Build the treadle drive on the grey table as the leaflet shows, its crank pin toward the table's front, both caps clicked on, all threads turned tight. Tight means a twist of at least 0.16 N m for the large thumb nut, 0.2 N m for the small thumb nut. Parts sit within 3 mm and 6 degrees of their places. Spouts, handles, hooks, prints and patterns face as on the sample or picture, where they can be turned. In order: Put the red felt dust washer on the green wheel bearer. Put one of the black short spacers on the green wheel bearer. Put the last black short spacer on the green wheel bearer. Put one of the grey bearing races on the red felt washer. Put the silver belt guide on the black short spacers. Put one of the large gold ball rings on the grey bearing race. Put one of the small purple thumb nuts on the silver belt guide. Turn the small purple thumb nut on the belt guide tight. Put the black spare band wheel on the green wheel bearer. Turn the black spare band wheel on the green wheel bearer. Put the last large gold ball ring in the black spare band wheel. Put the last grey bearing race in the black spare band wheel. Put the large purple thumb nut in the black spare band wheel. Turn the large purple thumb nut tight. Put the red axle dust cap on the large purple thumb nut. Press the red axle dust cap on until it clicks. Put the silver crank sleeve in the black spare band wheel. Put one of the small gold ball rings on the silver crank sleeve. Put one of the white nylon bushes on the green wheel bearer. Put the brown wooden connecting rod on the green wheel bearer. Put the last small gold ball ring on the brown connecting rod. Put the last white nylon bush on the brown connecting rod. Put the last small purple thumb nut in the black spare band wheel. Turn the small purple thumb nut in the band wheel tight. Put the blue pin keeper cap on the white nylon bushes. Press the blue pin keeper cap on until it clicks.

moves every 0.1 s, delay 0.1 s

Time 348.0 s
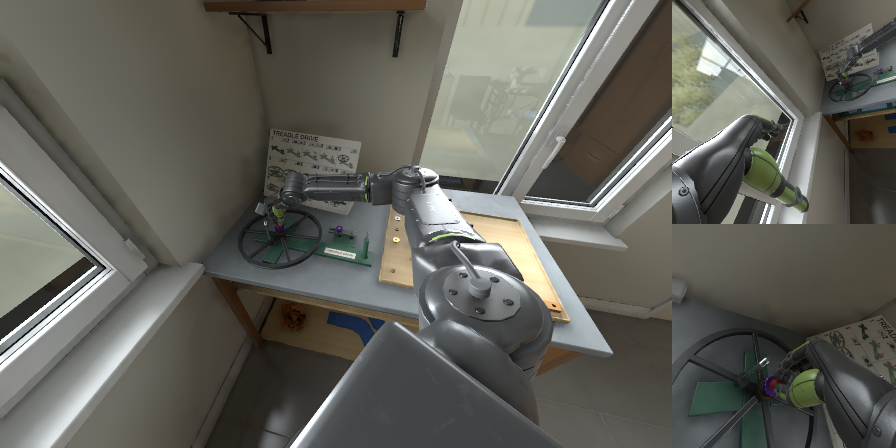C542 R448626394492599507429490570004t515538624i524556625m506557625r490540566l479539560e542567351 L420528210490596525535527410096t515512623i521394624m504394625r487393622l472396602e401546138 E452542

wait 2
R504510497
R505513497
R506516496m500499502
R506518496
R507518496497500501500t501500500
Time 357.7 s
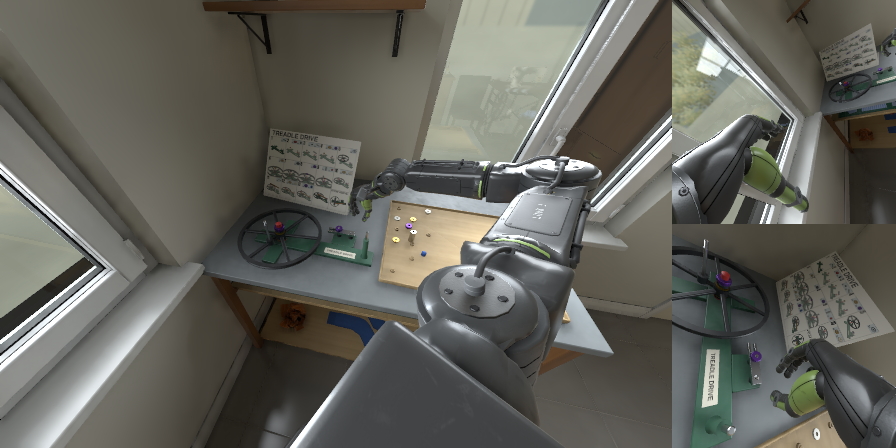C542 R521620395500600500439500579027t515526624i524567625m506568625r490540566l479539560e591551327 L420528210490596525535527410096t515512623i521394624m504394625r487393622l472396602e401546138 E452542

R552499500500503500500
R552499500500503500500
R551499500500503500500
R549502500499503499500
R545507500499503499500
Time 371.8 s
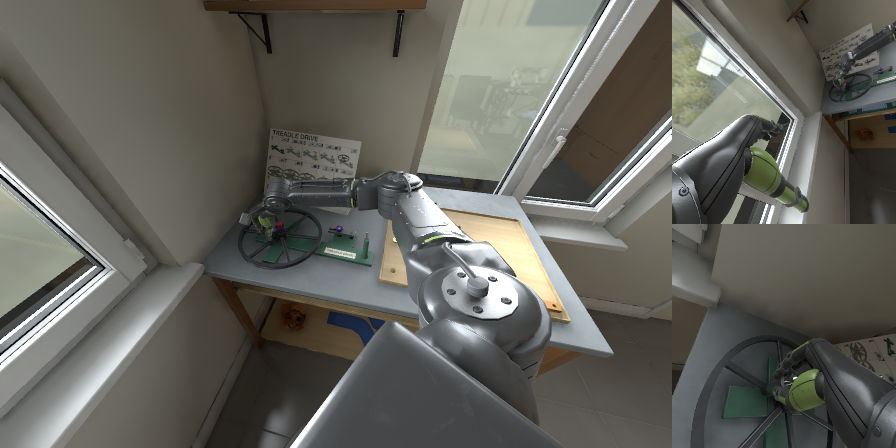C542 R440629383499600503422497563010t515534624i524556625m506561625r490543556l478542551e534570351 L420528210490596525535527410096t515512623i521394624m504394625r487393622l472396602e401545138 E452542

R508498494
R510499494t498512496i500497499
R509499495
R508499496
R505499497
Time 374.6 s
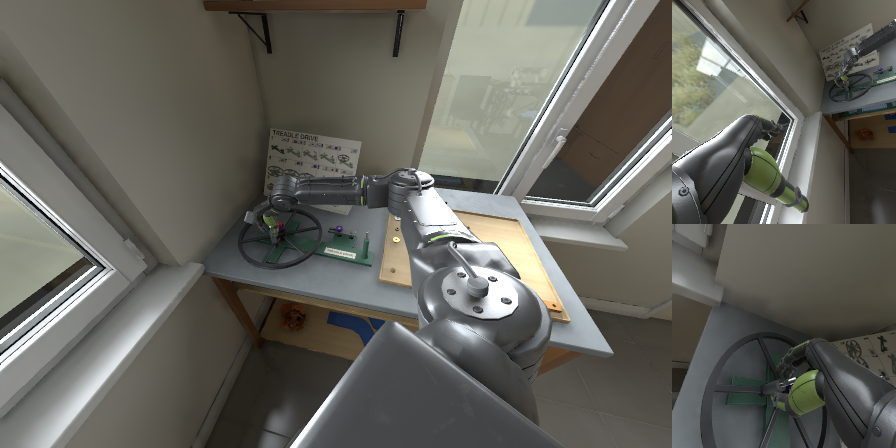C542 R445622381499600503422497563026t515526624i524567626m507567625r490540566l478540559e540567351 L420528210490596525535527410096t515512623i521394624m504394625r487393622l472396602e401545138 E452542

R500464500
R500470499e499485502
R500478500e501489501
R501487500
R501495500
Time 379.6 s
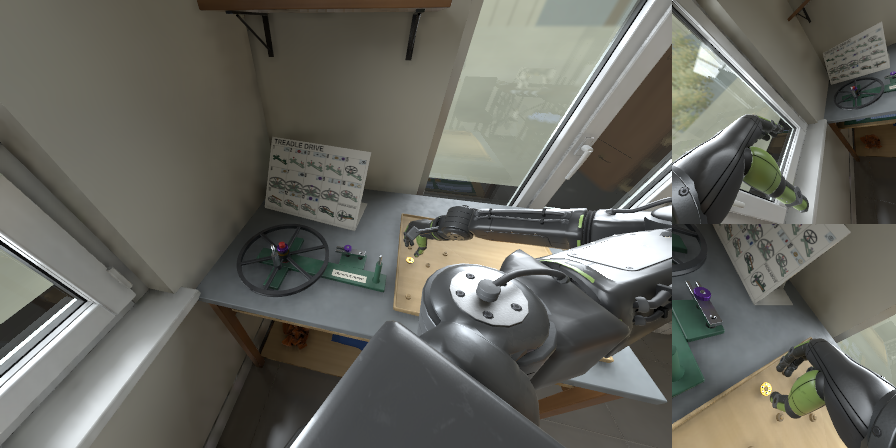C542 R559636370499600500478500597031t515524624i524570626m507570625r490540566l479539560e608550296 L420528210490596525535527410096t515512623i521394624m504394625r487393622l472396602e400546139 E452542

R499510500
hold
hold
hold
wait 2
R499499501
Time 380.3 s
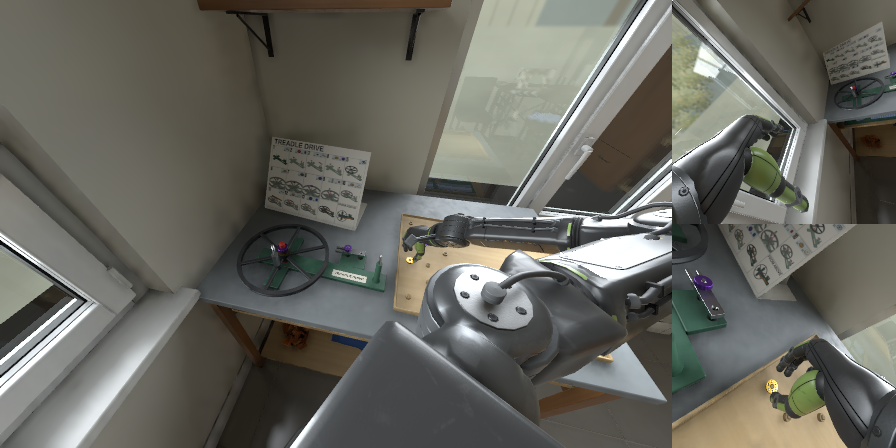C542 R559639370499600500478500598031t515524624i524570626m507570625r490540566l479539560e608551297 L420528210490596525535527410096t515512623i521394624m504394625r487393622l472396602e401546139 E452542

R498500502
hold
R499499500
hold
hold
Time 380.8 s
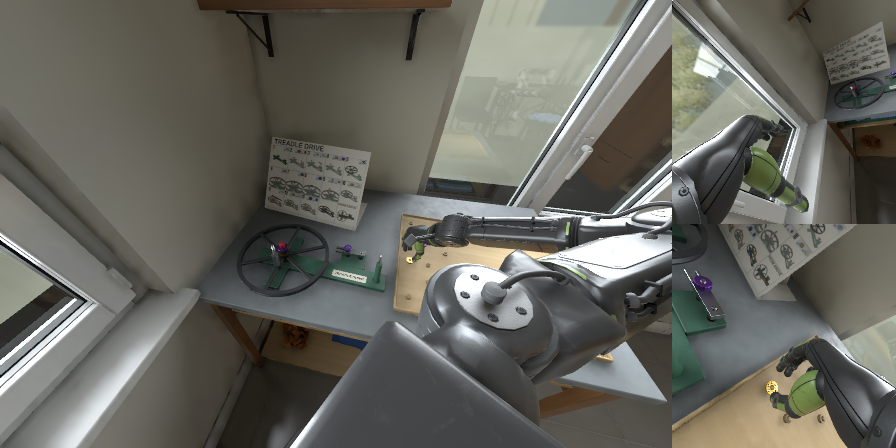C542 R559639370499600500478500598031t515524624i524570626m507570625r490540566l479539560e608551297 L420528210490596525535527410096t515512623i521394624m504394625r487393622l472396602e401546139 E452542

hold
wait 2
R500507500
R501515499500499499500
R501517499
R500516500
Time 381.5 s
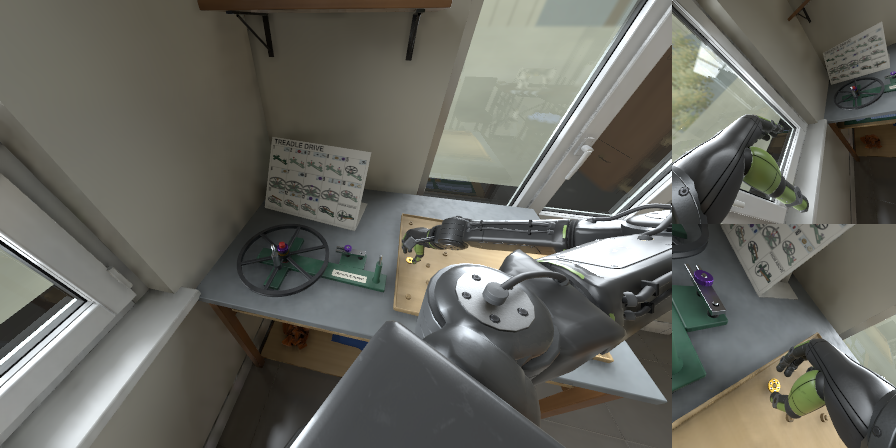C542 R560643370500600500477500597031t515524624i524570626m507570625r490540566l479539560e608554298 L420528210490596525535527410096t515512623i521394624m504394625r487393622l472396602e401546139 E452542

R499513500
R499509500
hold
R500503499
hold
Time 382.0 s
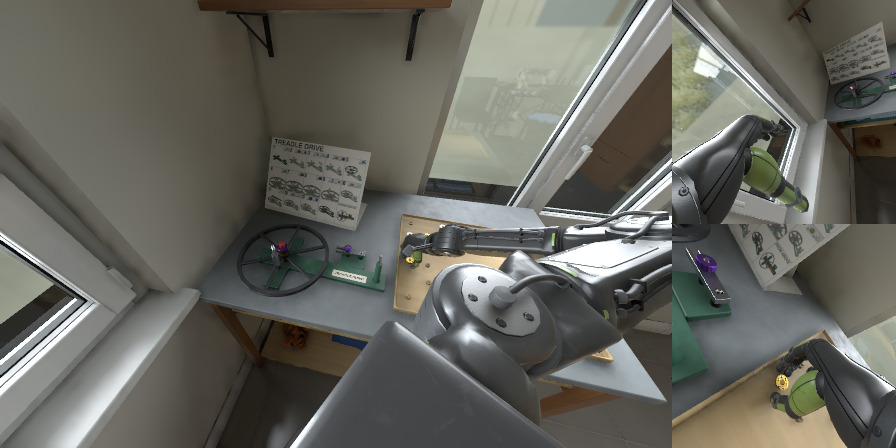C542 R560648371500600501477499597031t515524624i524570625m507570625r490540566l479539560e607556300 L420528210490596525535527410096t515512623i521394624m504394625r487393622l472396602e401546139 E452542

hold
R500500499
R500497499
R500496499
hold
hold
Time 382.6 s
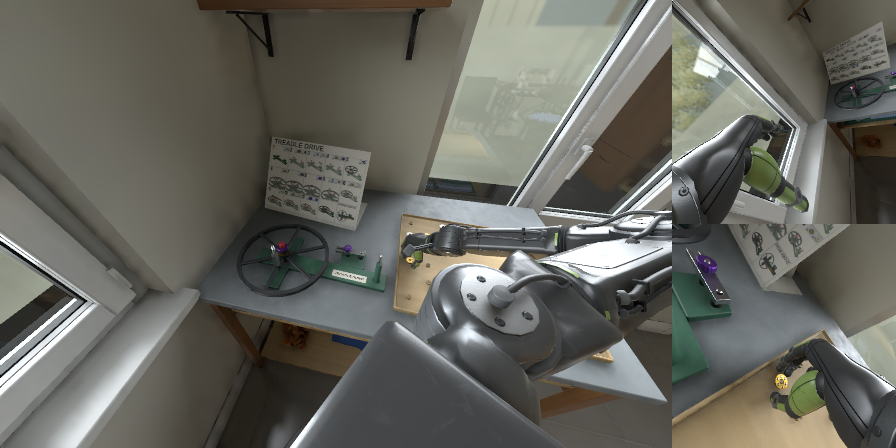C542 R560647370500600500477500597031t515524624i524570626m507570625r490540566l479539560e607556298 L420528210490596525535527410096t515512623i521394624m504394625r487393622l472396602e401546139 E452542

hold
Rt500505500i500494500m500495500
hold
Rt500505500i500494500
Rt500504500i500494500m500495500
Rt500504500i500494500m500498500
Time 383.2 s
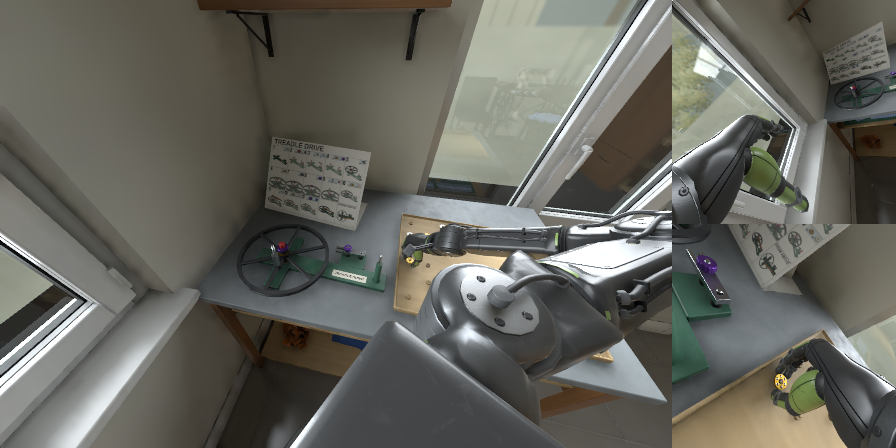C542 R560647370500600500477500597021t515529624i524564626m507566625r490540566l479539560e608556298 L420528210490596525535527410096t515512623i521394624m504394625r487393622l472396602e401546139 E452542

Rt500504500i500499500m499500500
Rt500500499i499497499m499498499
Rt501504499i499495499m500496499r500500499l500500499
Rt501508497i499492498m500493498r500500497l500500498
Rt501511497l501500497
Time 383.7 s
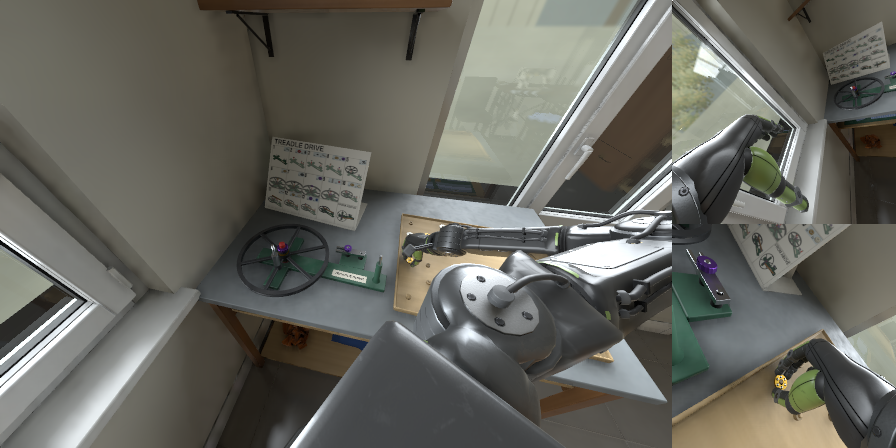C542 R560647370500600500477500597017t515531624i524562626m506565626r490540566l479539559e608556298 L420528210490596525535527410096t515512623i521394624m504394625r487393622l472396602e401546139 E452542

Rr500500497
Rm500494498r500500497l501501497
Rr500500497
Ri498493498r500500497l500500498
Rr500500497l500500498
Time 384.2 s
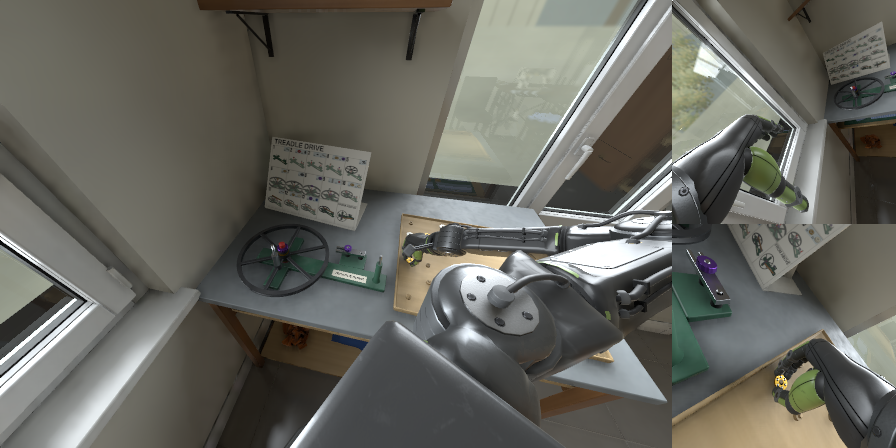C542 R560647370500600500477500597016t515532624i525561626m507564626r490540561l479540555e608556298 L420528210490596525535527410096t515512623i521394624m504394625r487393622l472396602e401546138 E452542

hold
R500497500r500501497l500501498
R500492500
R499484500
R498476500r499501499l500501499
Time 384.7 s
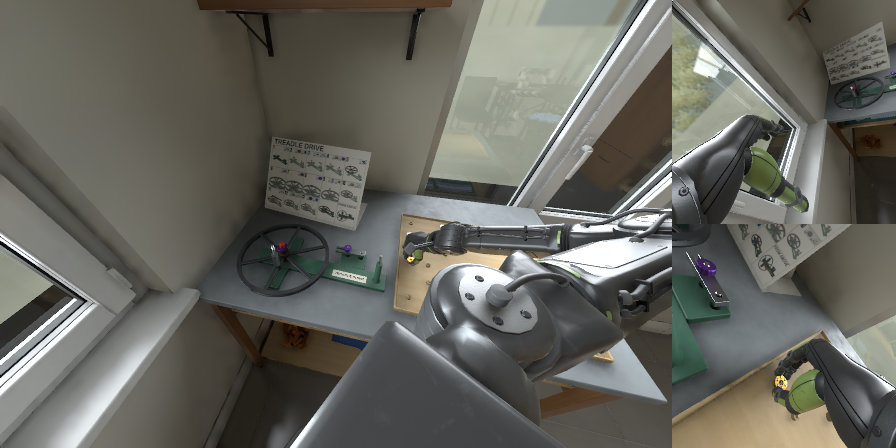C542 R560644369500600500477500597015t515532624i524560626m507564625r491541557l479540552e608553298 L420528210490596525535527410096t515512623i521394624m504394625r487393622l472396602e401546138 E452542

R496466501e501482493
R492461501e501482492
R482467500500499500500r500501499l500501499
R472477499500496500500
R460485499500492500500
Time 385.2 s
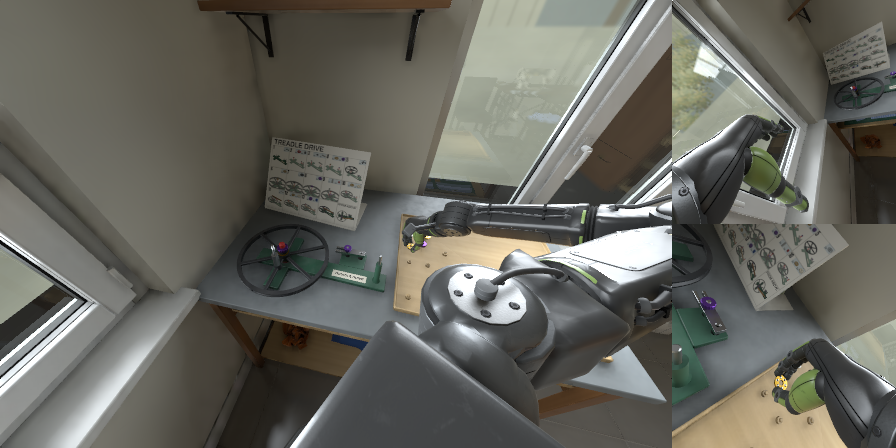C542 R553627369500600500474500597015t515532624i524560626m507564625r490542556l478542551e608546297 L420528210490596525535527410096t515512623i521394624m504394625r487393622l472396602e401546139 E452542

R452490498499490500500
R447492497499490500500
R445491497500490500500
R445490497500490501500
R445491497500490501500
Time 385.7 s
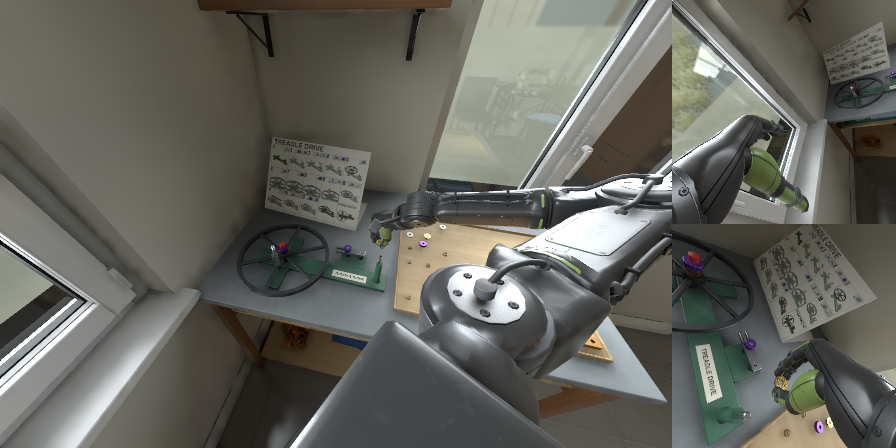C542 R528622367501600500458500591015t515532624i524560626m507564625r490542556l478542551e603548309 L420528210490596525535527410096t515512623i521394624m504394625r487393622l472396602e401546138 E452542

R444491496500490500500
R444491496500490500500
R445491497500490500500
R445490497500490501500
R445490496500490501500
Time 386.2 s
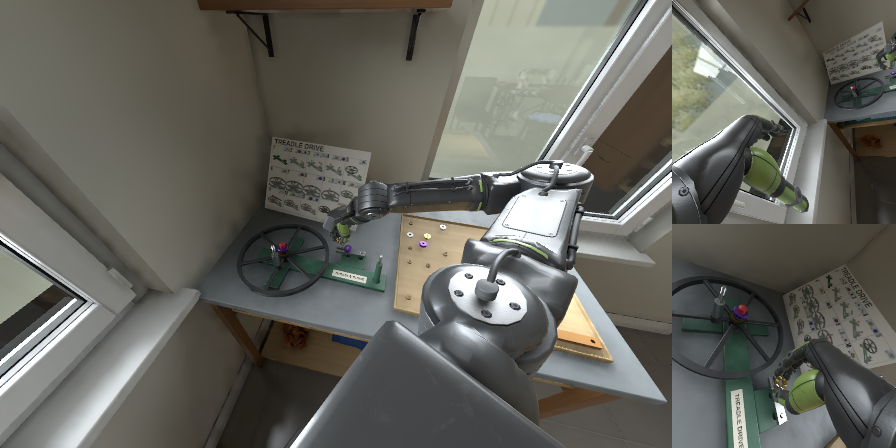C542 R498617365500600500441500581015t515532624i524560626m507564625r490542556l478542551e589553329 L420528210490596525535527410096t515512623i521394624m504394625r487393622l472396602e401546138 E452542

R445491496500490500500
R445490496500490500500e455504529
R447490496500490500500
R450491497501491501500
R456493497500492501500
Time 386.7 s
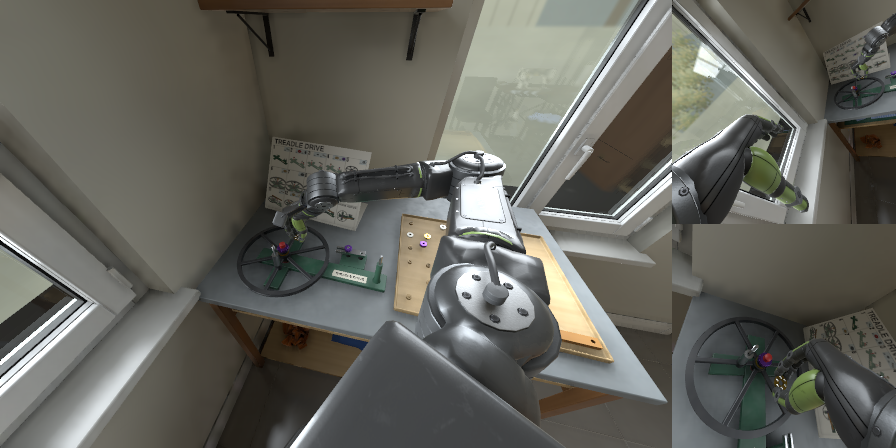C542 R468612362500600500427501568015t515532624i524560626m507564625r490542556l478542551e566556345 L420528210490596525535527410096t515512623i521394624m504394625r487393622l472396602e401546138 E452542

R467494497500494500500
R478495498500496500500
R490497499500498501500
hold
hold
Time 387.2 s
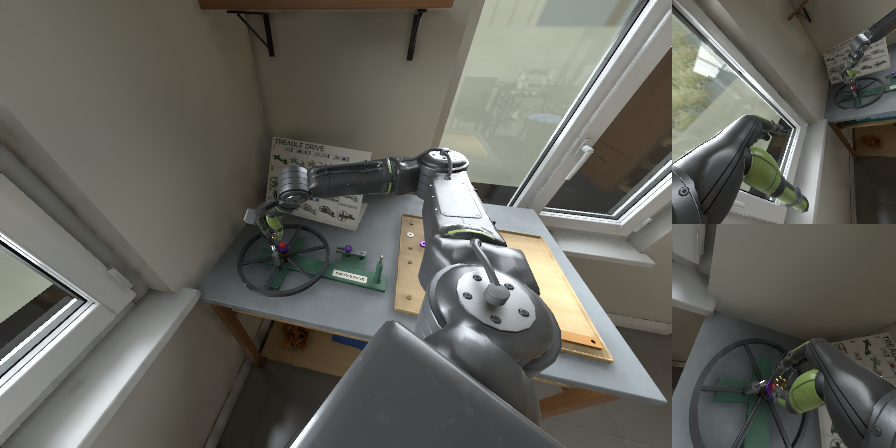C542 R455610361500600500421500562015t515532624i524560626m507564625r490542556l478542551e552557350 L420528210490596525535527410096t515512623i521394624m504394625r487393622l472396602e401546138 E452542

hold
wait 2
Rt500510497r500501500
R502499499
hold
hold
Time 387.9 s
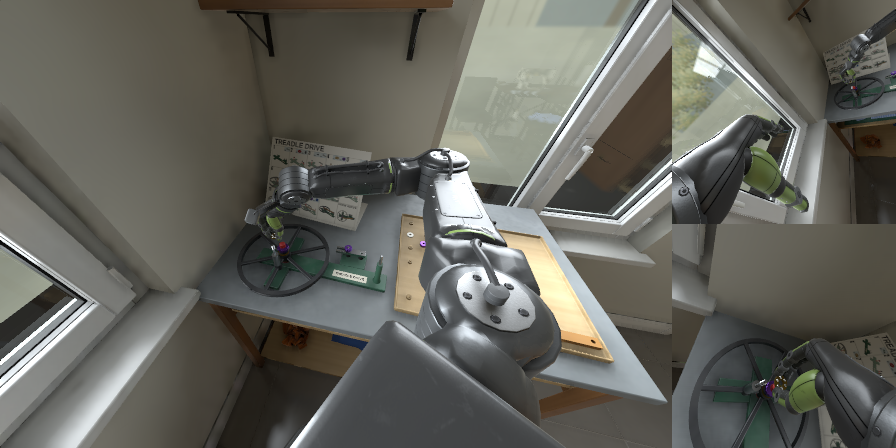C542 R455610361500600500421500562016t515532624i524560626m507564625r490543556l478542551e552557350 L420528210490596525535527410096t515512623i521394624m504394625r487393622l472396602e401546138 E452542

hold
hold
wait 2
R498502496501500500500
R495505492
R494507491501500501500
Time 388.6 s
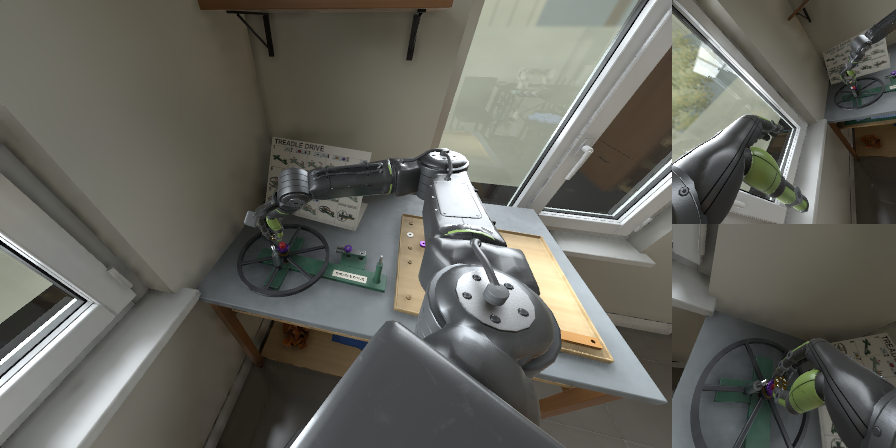C542 R454611360500600500422500562016t514532624i524560626m507564625r490543556l478542551e551558350 L420528210490596525535527410096t515512623i521394624m504394625r487393622l472396602e401546138 E452542

R495507492
R497507495501500501500
R499507499
R500505501
R500501502
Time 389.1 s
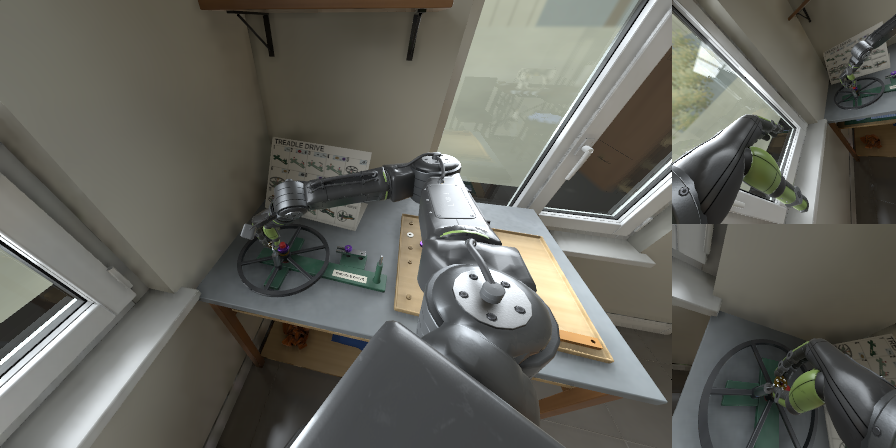C542 R453615358499600502422498562016t514532624i524560626m507564625r490543556l478542551e549559351 L420528210490596525535527410096t515512623i521394624m504394625r487393622l472396602e401546138 E452542

R501500502
hold
R502499500
R502500500
R501500499
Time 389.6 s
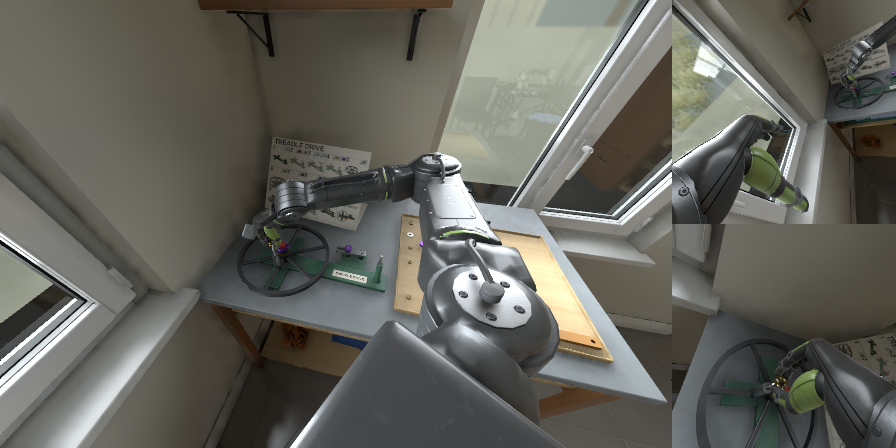C542 R453616358498600502422498562016t514531624i524560626m507564625r490543556l478542551e550560351 L420528210490596525535527410096t515512623i521394624m504394625r487393622l472396602e401546138 E452542

hold
R500500499
R499500499
R499500500t502510498i499494498
R499500501
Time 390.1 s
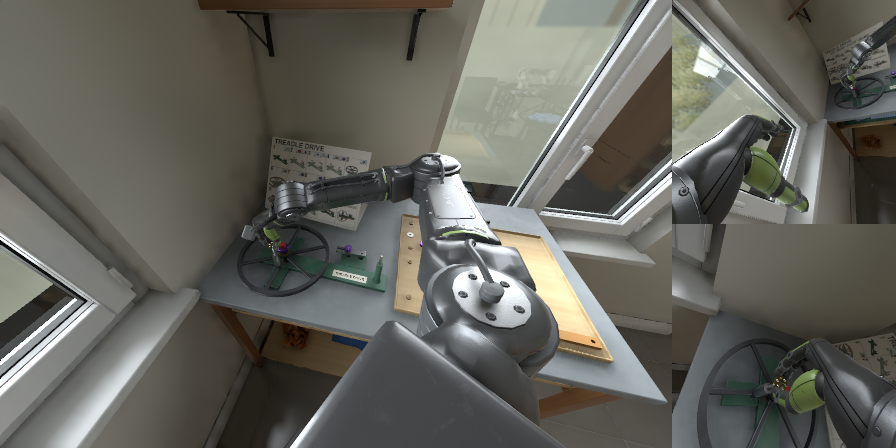C542 R453616358498600502422498562016t514531624i524560626m507564625r490543556l478542551e549560351 L420528210490596525535527410096t515512623i521394624m504394625r487393622l472396602e401546138 E452542

R500500501
R501500501
hold
R502500500
R501501499e500498500
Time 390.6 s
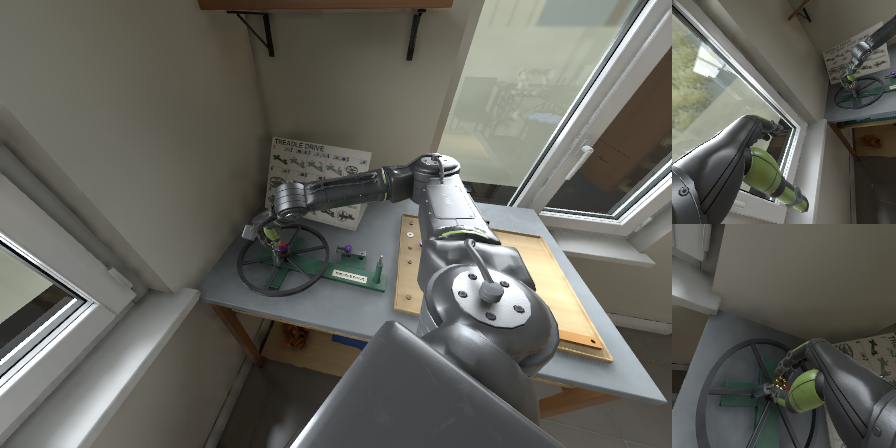C542 R453617358498600502422498562016t515531625i524560626m507563625r490543556l478542551e549560351 L420528210490596525535527410096t515512623i521394624m504394625r487393622l472396602e401546138 E452542

R501501498e499498500
R500500499e499499500
Re500499500 Le498502502
hold
hold
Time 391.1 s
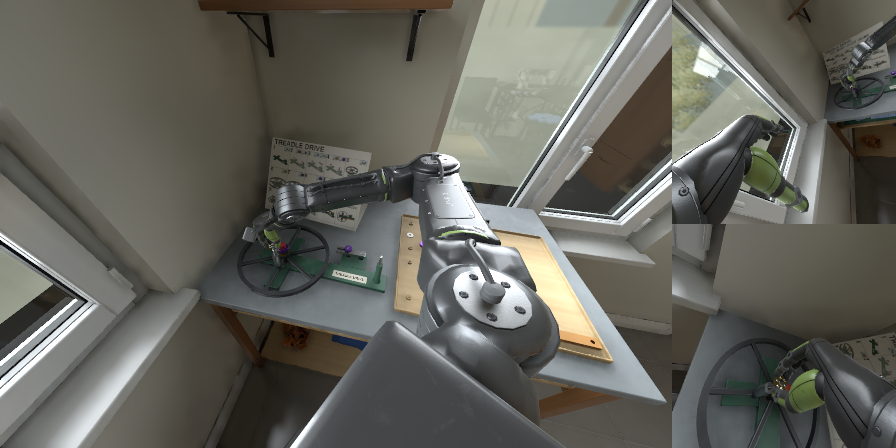C542 R453617358498600502422498562016t515531625i524560626m507563625r490543556l478542551e549559351 L420528210490596525535527410096t515512623i521394624m504394625r487393622l472396602e402545138 E452542

R501508500
R501518499
R501519499
R501515500
R501508500
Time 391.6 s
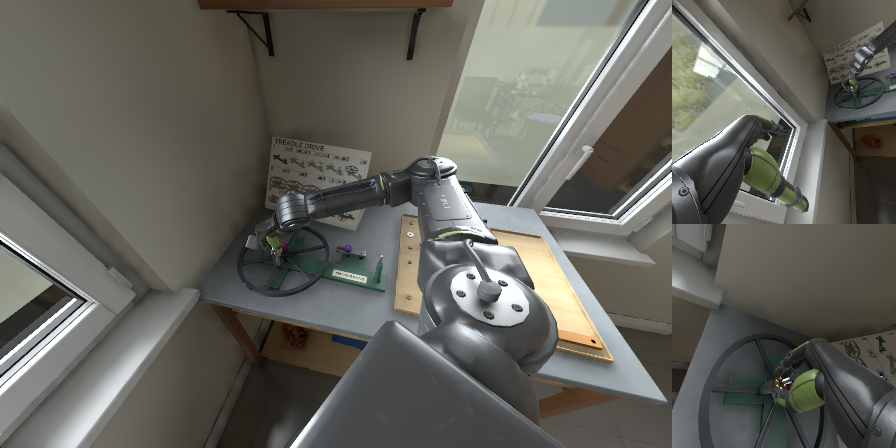C542 R453625358498600501422498562016t515531625i524560626m507563625r490543556l478542551e549562351 L420528210490596525535527410096t515512623i521394624m504394625r487393622l472396602e401545138 E452542

hold
hold
hold
hold
Rt500509497i499496498m499496498
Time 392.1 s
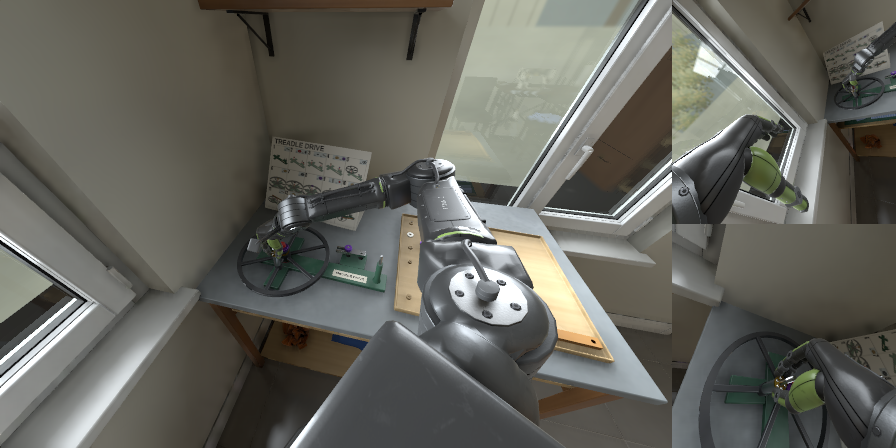C542 R453625358498600501422498562016t515531625i524560626m507563625r490543556l478542551e549562351 L420528210490596525535527410096t515512623i521394624m504394625r487393622l472396602e401545138 E452542

Rt500503499i500499499m500498499
Rt500499500i500501500m500501500
Rt500497500i500503500m501503500
Rt500495500i500505500m500505500
Rt500493500i500510500m500508500r500498504l500500502
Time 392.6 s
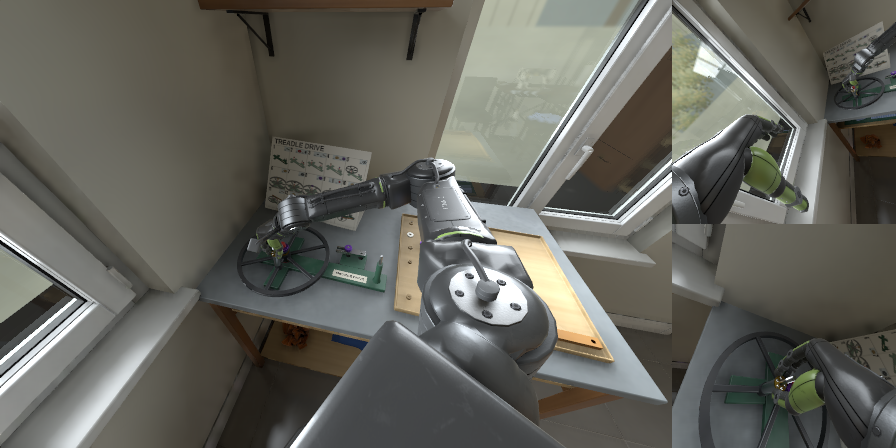C542 R453625358498600501422498562020t515529624i524562625m507565625r490543556l478542551e549562351 L420528210490596525535527410096t515512623i521394624m504394625r487393622l472396602e401545138 E452542

Rt500495500i500508500m500504500r500499504l501498505
Rt500498500i500504500r500497504l500498503
Rm500499500r500499505l501498505
Rr500499505l500500503
hold
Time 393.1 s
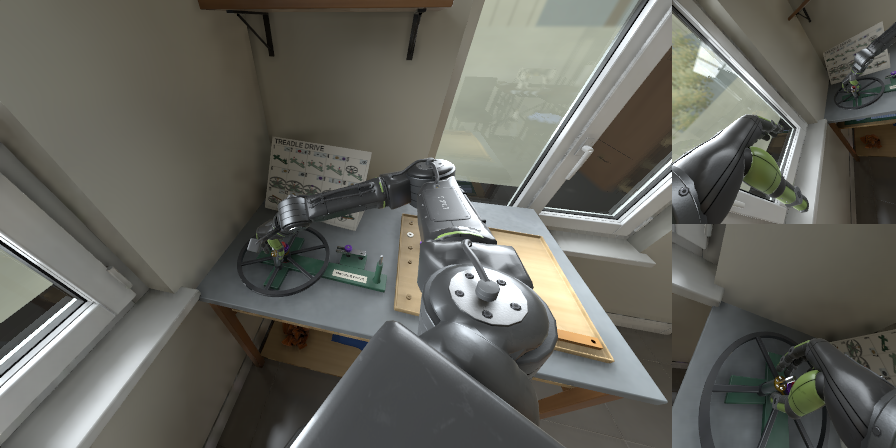C542 R453625358498600502422498562032t515523624i524570625m507570625r490540562l479540556e549562351 L420528210490596525535527410096t515512623i521394624m504394625r487393622l472396602e401545138 E452542

R500491500l500500502
R500482500r500500502
R500473500r500500501
R501470500
R504476500l500499501
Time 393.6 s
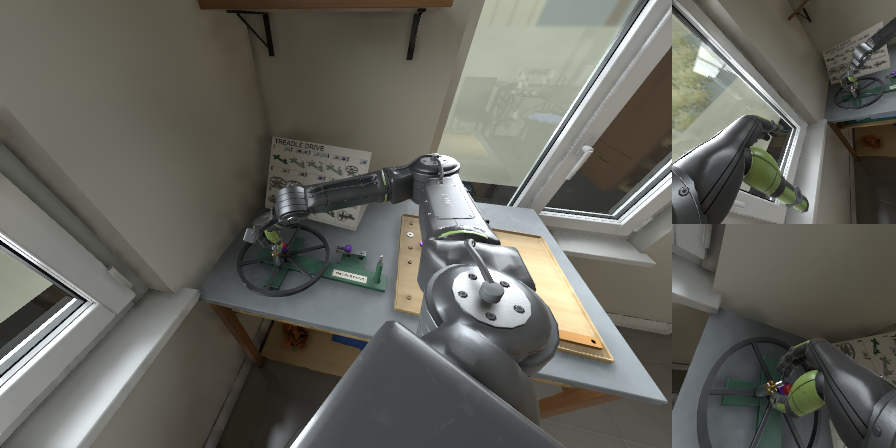C542 R453616358498600502422498562031t515524624i524570625m507570625r490540566l478540559e549560351 L420528210490596525535527410096t515512623i521394624m504394625r487393622l472396602e401545138 E452542

R508486502500502500500
R519493507500506500500
R531497511500509500500
R542500514500511500500
R548500515499513500500
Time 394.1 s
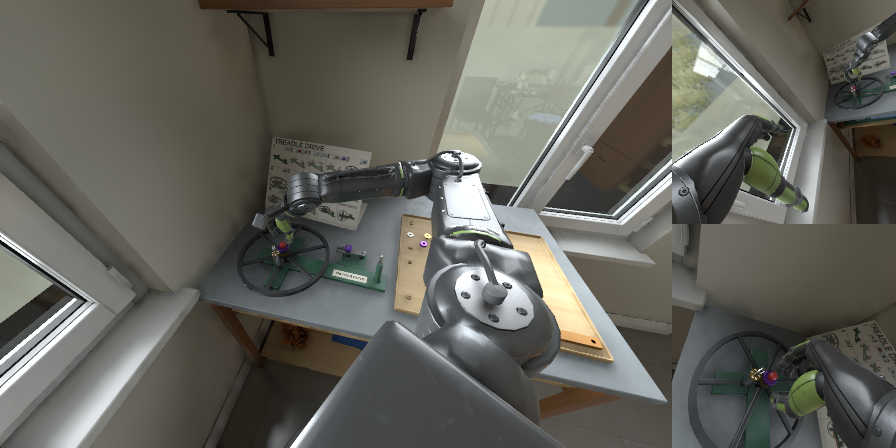C542 R463611362499600502428498570031t515524624i524570625m507570625r490540566l478539560e557557349 L420528210490596525535527410096t515512623i521394624m504394625r487393622l472396602e401545138 E452542

R551499516499514500500
R551499517500514500500
R551499517500514500500
R550499517500514499500
R550499517500514499500
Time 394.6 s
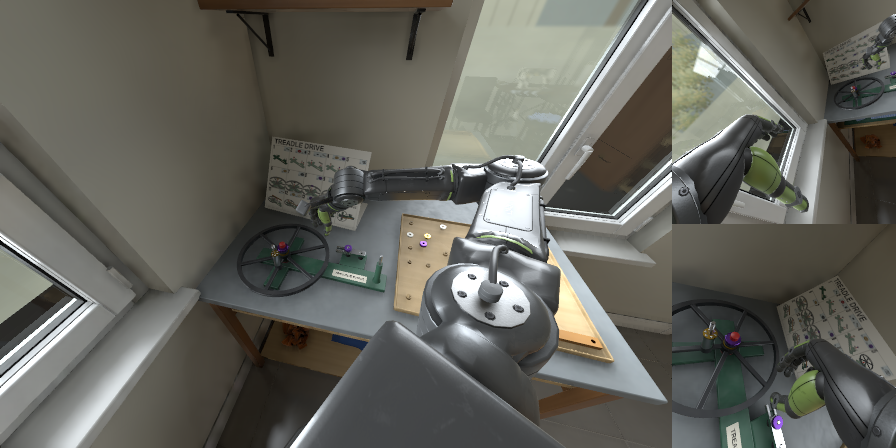C542 R494611372499600502452498588031t515524624i524570625m507570625r490540566l478539560e582555336 L420528210490596525535527410096t515512623i521394624m504394625r487393622l472396602e401545138 E452542

R551499517500514500500
R550499517500514500500e525497475
R550500517499515499500e522499476 Le500499500
R550500517499514499500
R549499517500514500500
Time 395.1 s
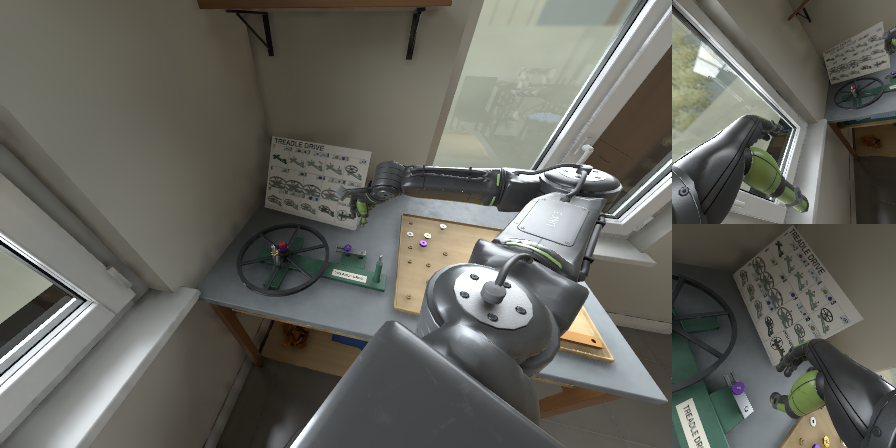C542 R519611381499600501475499597031t515524624i524570625m507570625r490540566l478539560e593553324 L420528210490596525535527410096t515512623i521394624m504394625r487393622l472396602e400546139 E452542

R550500517500514500500
R550498517500514499500
R551499517500514499500e510500484
R550499517500514500500e508502486
R549499517500515500500
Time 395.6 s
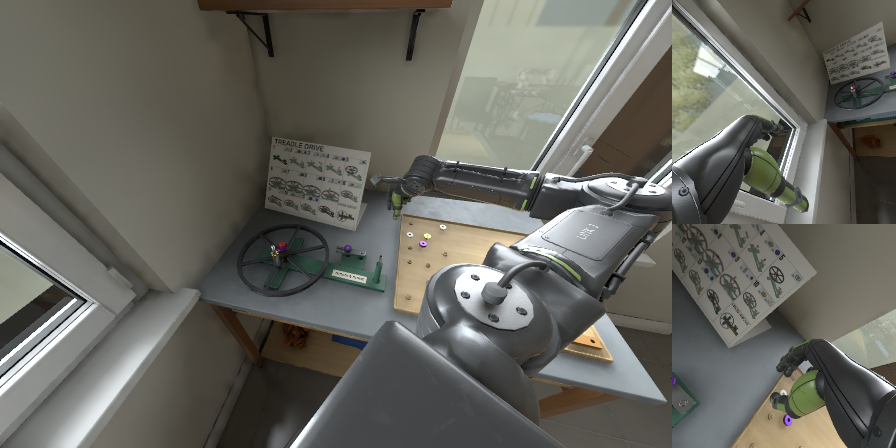C542 R547611391499600501502499600031t515524624i524570625m507570625r490540566l478539560e601551313 L420528210490596525535527410096t515512623i521394624m504394625r487393622l472396602e401546138 E452542

R549499517500515499500
R549499517500514499500
R548499516500514499500
R541499514500515499500
R532499511500516500500e498505505
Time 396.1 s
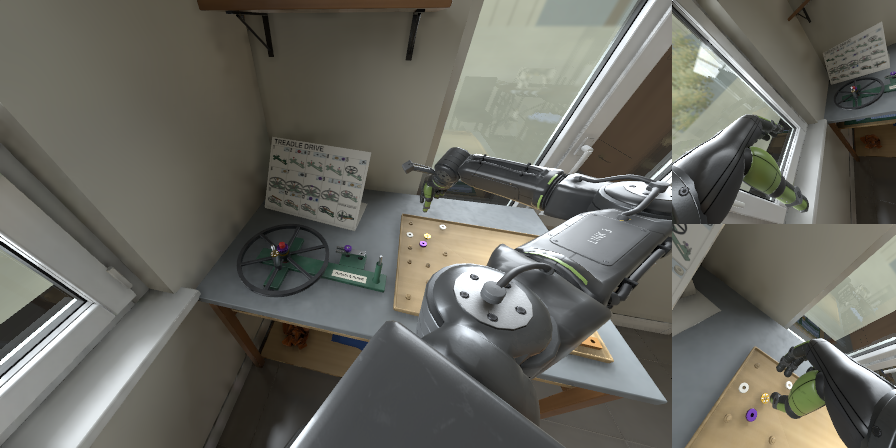C542 R574611400500600500529500596031t515524624i524570625m507570625r490540566l478539560e603550309 L420528210490596525535527410096t515512623i521394624m504394625r487393622l472396602e401546138 E452542

R523500509501517500500
R520501507501517499500
R528508509500512499500
R538516513
R538527513500501499500
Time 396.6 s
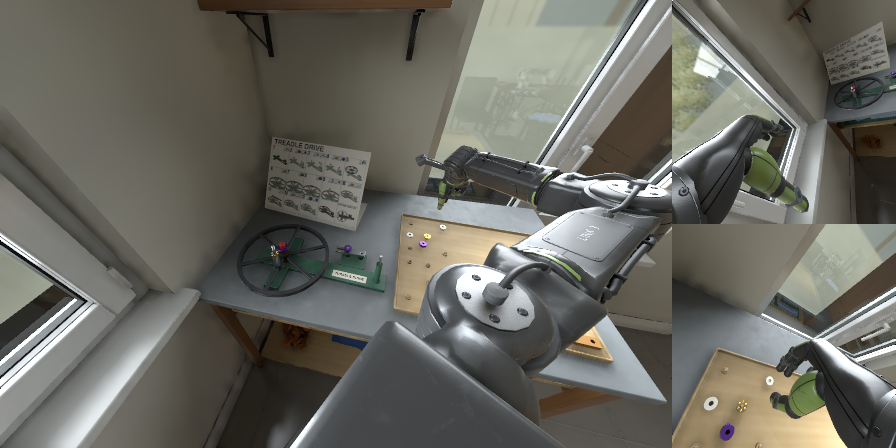C542 R590614406499600500554500584031t515524624i524570625m507570625r490540566l478539560e601552312 L420528210490596525535527410096t515512623i521394624m504394625r487393622l472396602e401546138 E452542

R531536511
R520540507
R510539504
R503531502
R500521500
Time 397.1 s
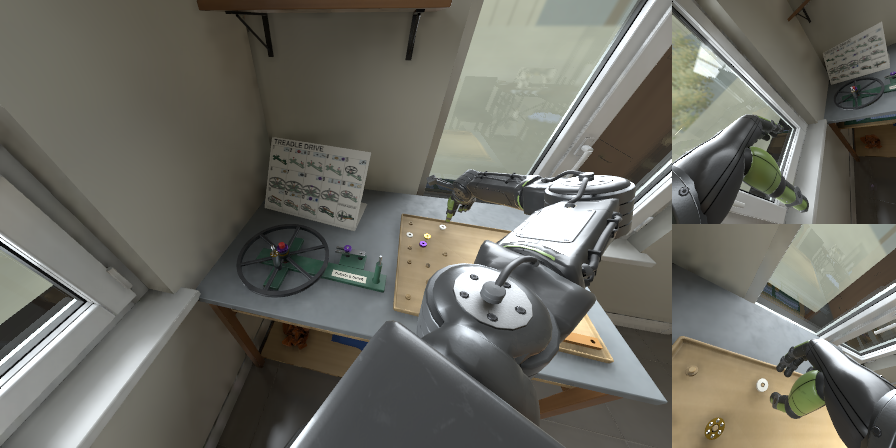C542 R603635410500600500554500584031t515524624i524570625m507570625r490540566l478539560e597553319 L420528210490596525535527410096t515512623i521394624m504394625r487393622l472396602e401546138 E452542

R499510499
hold
hold
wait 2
R498499500 L498500500
R497498500
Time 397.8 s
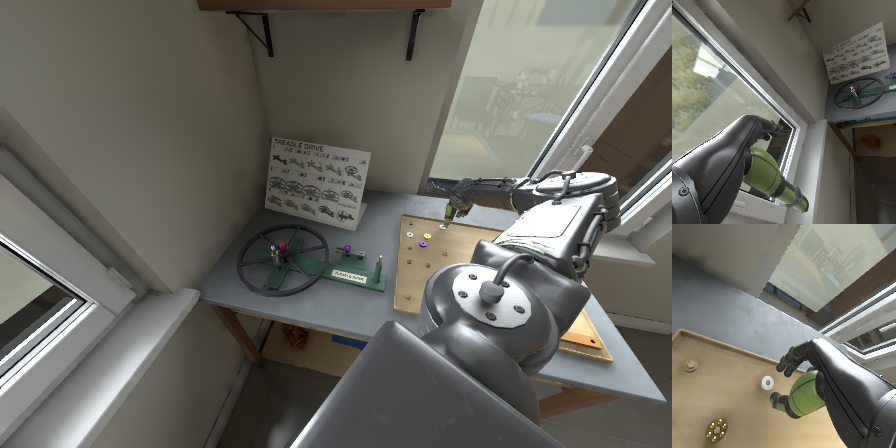C542 R603639410500600500554500584031t515524624i524570625m507570625r490540566l478539560e595554322 L420528210490596525535527410096t515512623i521394624m504394625r487393622l472396602e401546138 E452542

R497498500
hold
hold
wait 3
R497506502
R495514505
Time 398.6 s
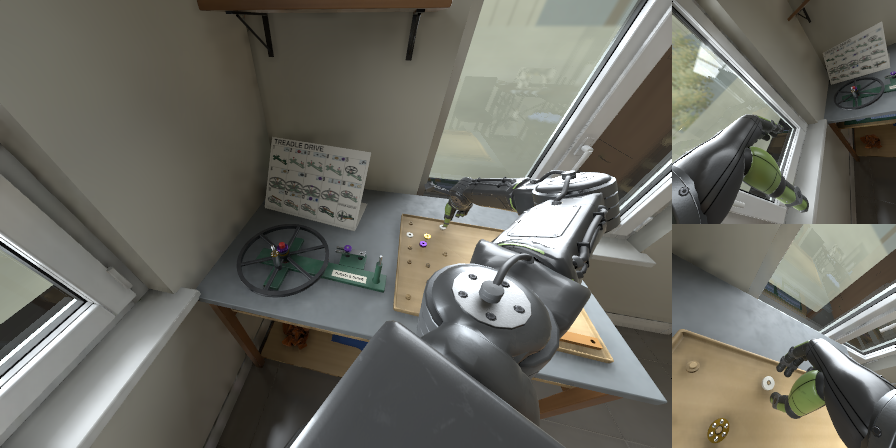C542 R602640411500600500554500584031t515524624i524570625m507570625r490540566l478539560e595554322 L420528210490596525535527410096t515512623i521394624m504394625r487393622l472396602e401546138 E452542

R496517504
R498516501
R499512500
R499508500
hold
